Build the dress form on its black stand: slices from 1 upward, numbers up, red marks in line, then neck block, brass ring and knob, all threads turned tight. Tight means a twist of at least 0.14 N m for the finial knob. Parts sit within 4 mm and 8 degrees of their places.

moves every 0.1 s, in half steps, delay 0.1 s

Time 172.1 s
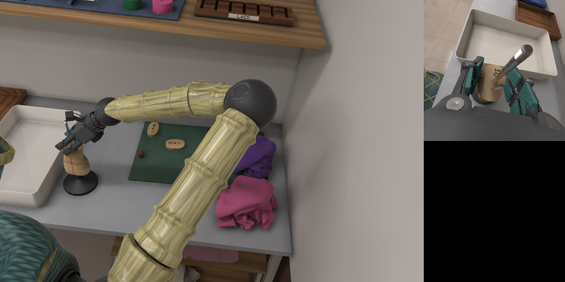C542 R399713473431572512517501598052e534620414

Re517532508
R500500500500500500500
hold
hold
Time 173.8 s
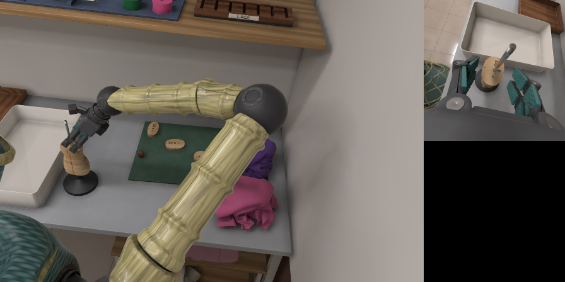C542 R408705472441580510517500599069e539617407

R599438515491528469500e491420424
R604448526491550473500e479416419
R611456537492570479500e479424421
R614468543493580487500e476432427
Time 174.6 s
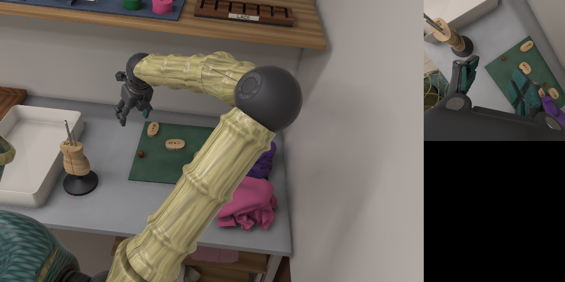C542 R455687485480593530585501553069e532588377

R618522558500588498500e403450503
R614534557500588496500e392462528
R608544555500588496500
R593550547500580498500
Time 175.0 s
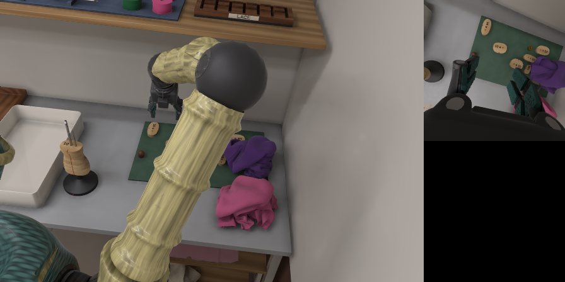C542 R481692497503593535599501489069e514578378

R582554542500574498500
R578564537500576496500
R576578537500580496500
R568592536500584498500
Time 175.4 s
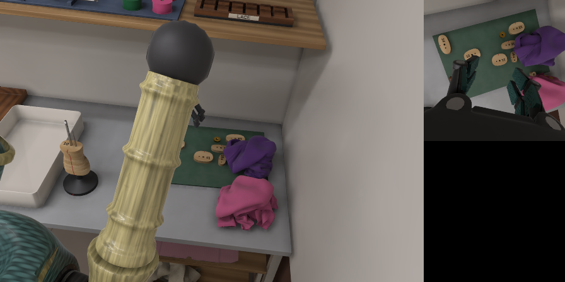C542 R501704506522594527577501436069e492579393

R559604529500586498500
R550610520500584498500
R533610512500576498500
R521602506500562496500e461586580
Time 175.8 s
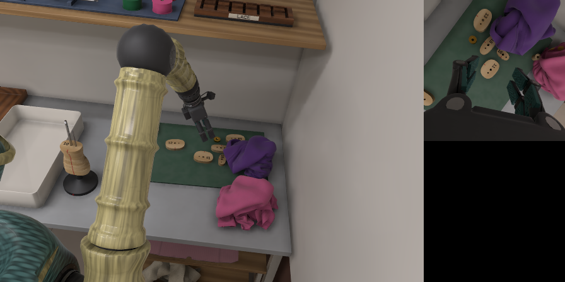C542 R514725512534594508523500403069e476595417

R512586503500542496500
R504562500502522498500
R500538498
R500518498
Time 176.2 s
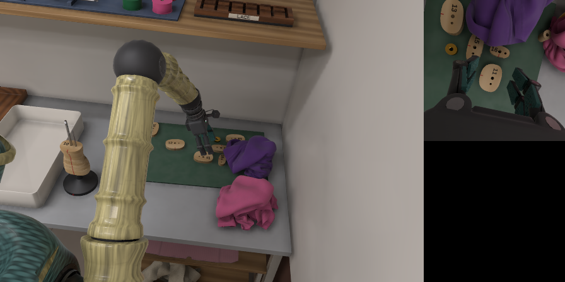C542 R517744513536593496489500401069e470610430

R500506500
hold
hold
hold
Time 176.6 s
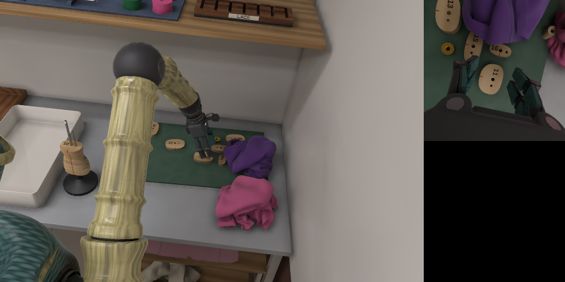C542 R517747513536593496489500401069e470611432

R500502500
R500508500
R500520500500502500500
R500530500
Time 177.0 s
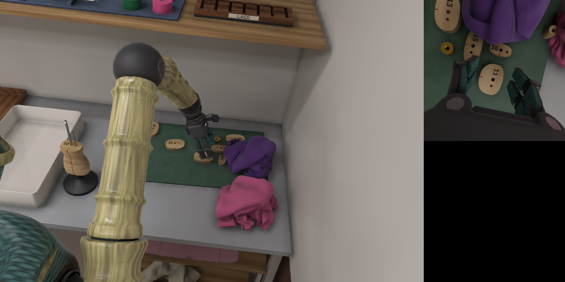C542 R517748513536593496489500401069e470612432

R500534500
R500532498
R498522498
R498512500
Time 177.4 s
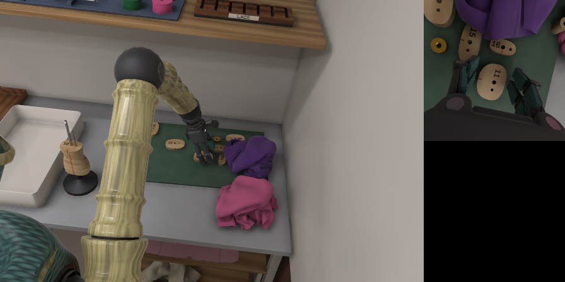C542 R517755513536593496488500401069e469616435

hold
hold
hold
R500500500500500500480
hold
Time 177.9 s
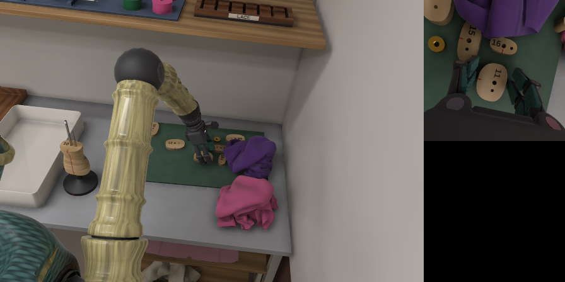C542 R517756513536593496488500401069e469617436

hold
hold
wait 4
R498494498
R498488498
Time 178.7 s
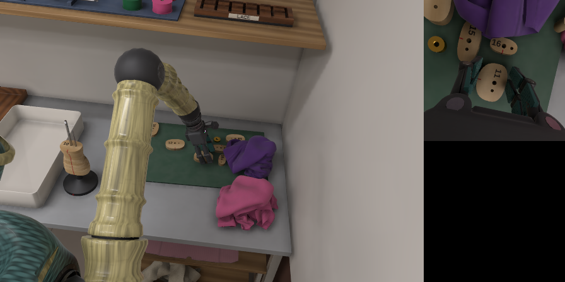C542 R517756513536593496488500401057e469617436

R496470498e506480487
R491448493
R481426486498492500500
R467410476498478500500
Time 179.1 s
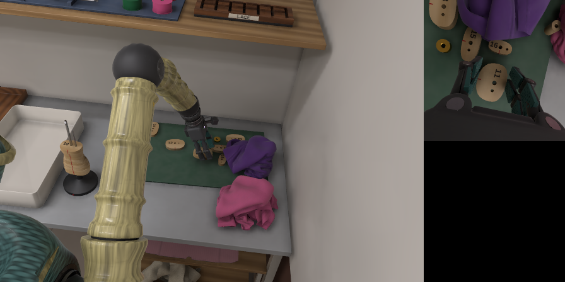C542 R516748512536593496489500401057e469613433

R451406468500456500500
R440410463500432500500e510404409
R432416460498414500500
R426422459498404502500
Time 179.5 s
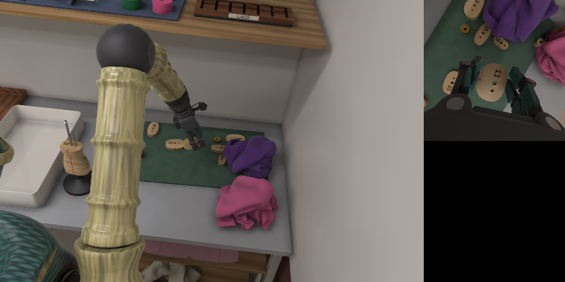C542 R504728505536593511529500404057e467594417

R420428459498402502500
R414434456498402502500e606444399
R412438456498402502500e633462407
R414442456498406502500e648486420
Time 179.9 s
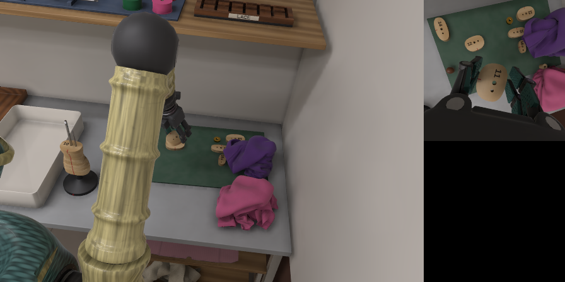C542 R486713496519593531587499450057e481578394

R412448456500408504500
R408450455500408504500
R408450455498408502500
R403450453498404502500e654576495
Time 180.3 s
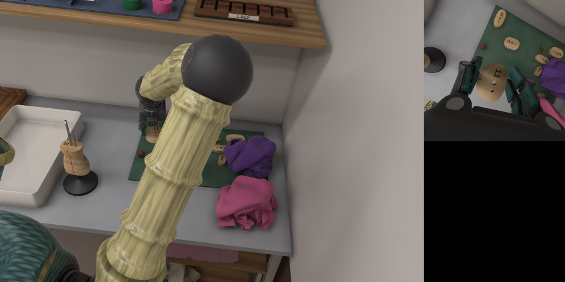C542 R467701486495593536598499518057e511578378

R399450454498400502500e637590518
R399452454498400504500e604592540
R394454456498404504500e566584556
R393456464498414504500
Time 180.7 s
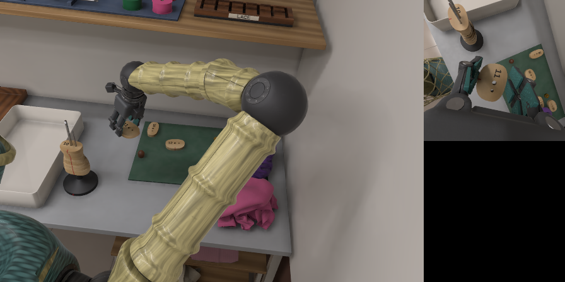C542 R444690475473594522560499580057e537593380

R397460470498430502500
R411466484498456502500
R430476494498480502500
R456486499
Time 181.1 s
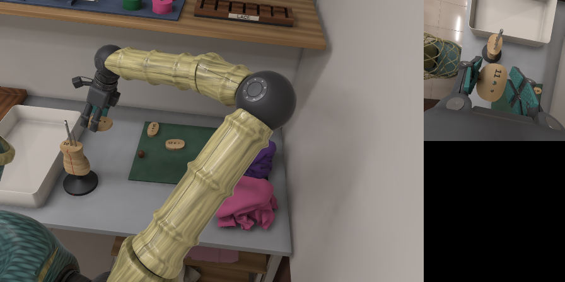C542 R424682470466594507519500598057e536601392

R477492503500498502500
R492496501
R498500500
hold
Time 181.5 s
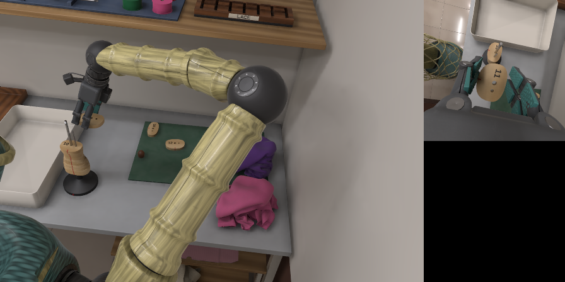C542 R419680470465593506518500598057e533600395

hold
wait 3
R494500501
R488500501
R470500503e480498518
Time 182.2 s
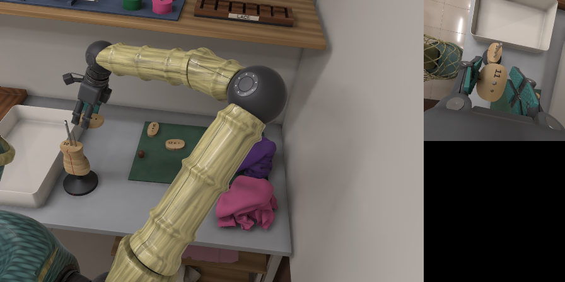C542 R419680470465593506518500598057e532600395

R449500504e465496526
R433500506
R425500507
R433498506
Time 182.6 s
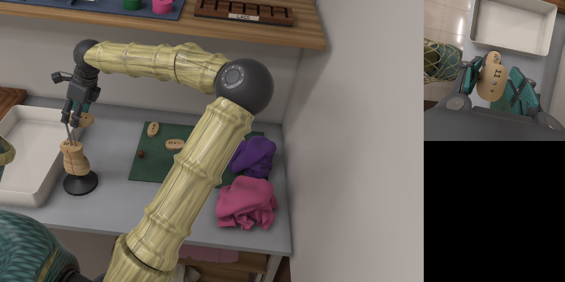C542 R409680471465594506518501598057e524598400

R449500506
R471504503
R488510501
R498512500
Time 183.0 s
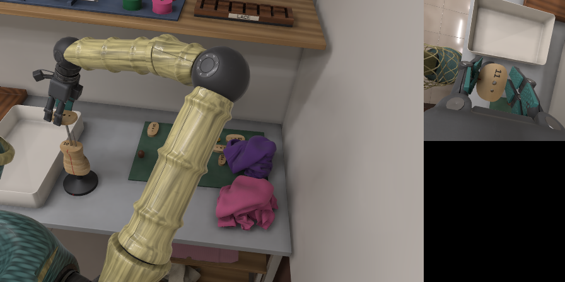C542 R397681473465594506518500598057e515596405

R500512500
R500512500
R498514498
R498512498
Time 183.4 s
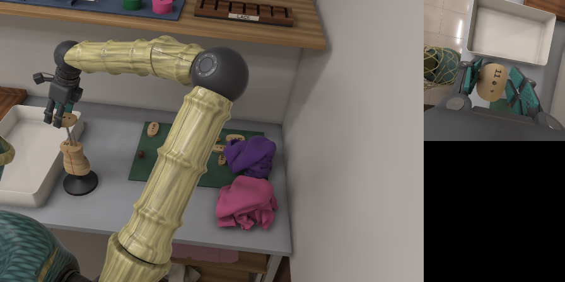C542 R397684473465593506518500598057e514597406

R500508500
hold
hold
hold
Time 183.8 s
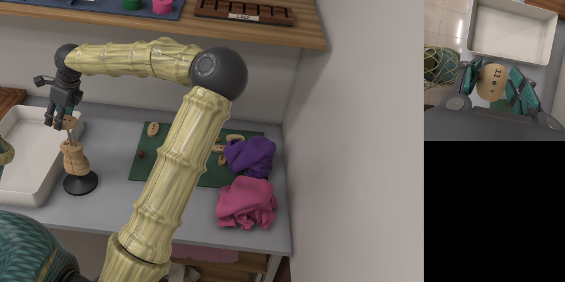C542 R397686473465594506518500598057e514597406

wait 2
R500504500500500500507
R500512500
R498524500e501512512
R498536500
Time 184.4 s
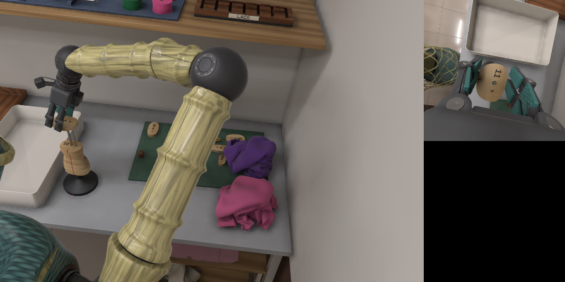C542 R397687473465594506518500598058e514597407

R500542500500500502500
R500542500500500504500
R502546498503500512500
R502552498503500523500
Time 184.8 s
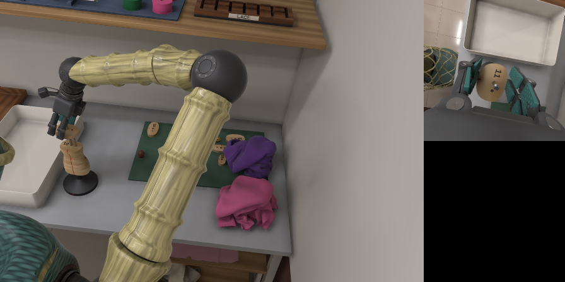C542 R397697473463593506518501598058e514601410

R504550500503500525500
R504544500503500523500
R500532498502500514500
R500520498
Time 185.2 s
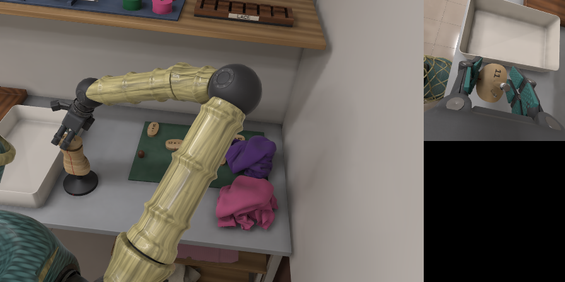C542 R398707473448585508518501598058e524610413

R500514500
R498508500500500500500
R500504500
hold
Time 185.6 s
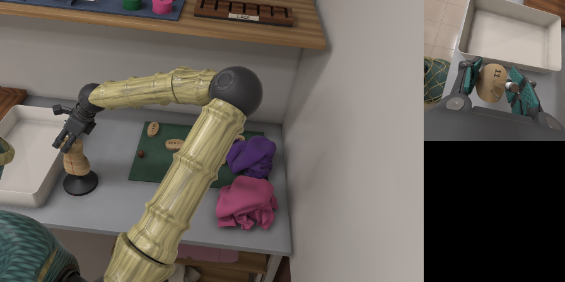C542 R398710473447584509517501598058e525612414

hold
hold
R498500500500500500511
hold
hold
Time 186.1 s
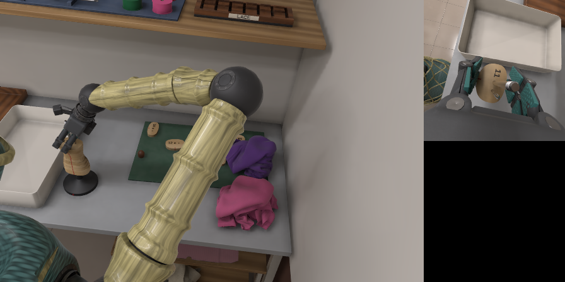C542 R398710473447584509517501598061e525612414

R500500500
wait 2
R502498500
R510496499500500496500
R529492495499500490500e508488485
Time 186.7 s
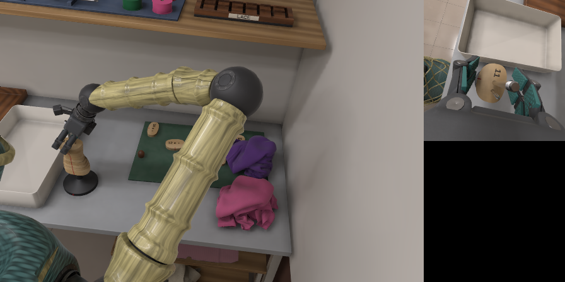C542 R398710473447584509517501598069e525612414

R551488492496500481500e513480475
R577490497495500475500e514474465
R602492506495500469500e517472460
R615502517496498467500
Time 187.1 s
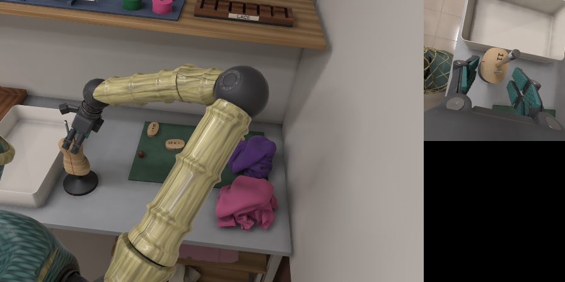C542 R410708472458590507518501598069e528608409

R615514533494496465500
R609528549494494465500
R602538562496490465500e479504522
R597546569498488468500e478516534
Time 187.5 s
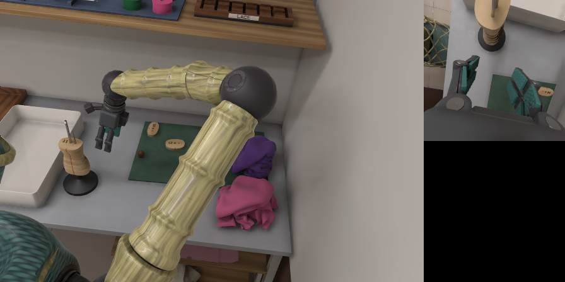C542 R434710478480598502515501599069e529606405

R590552575499490474500e482524538
R586558578498490480500e491538541
R581560584499488488500
R577564587501488494500
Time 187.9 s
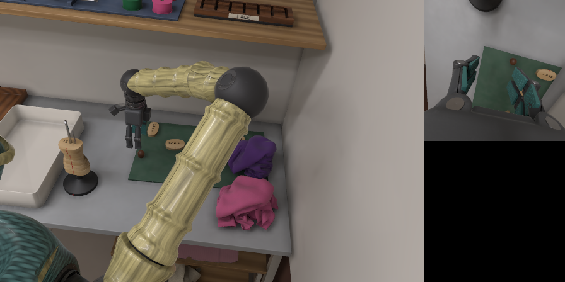C542 R454721494498600499507501600069e527612413

R571566587502488498500
R564568588502488498500e507570543
R558568587502490498500e503574545
R547566580502492500500
